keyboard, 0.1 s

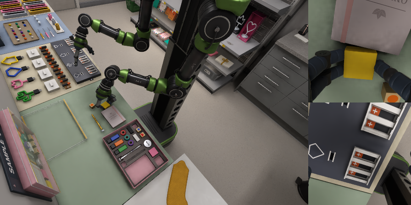R -342 772 870, 0 100 0, 45 0 89, 126, tips 0 -75 146, 12 74 147, -12 74 147. L -160 852 568, 0 100 0, -64 0 -77, 35, tips 0 26 145, 12 -26 147, -12 -26 146. Base. Camera 1730, 13 80 58, 99 -16 0

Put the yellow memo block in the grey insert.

L> d6 r14 s6 q7 x15
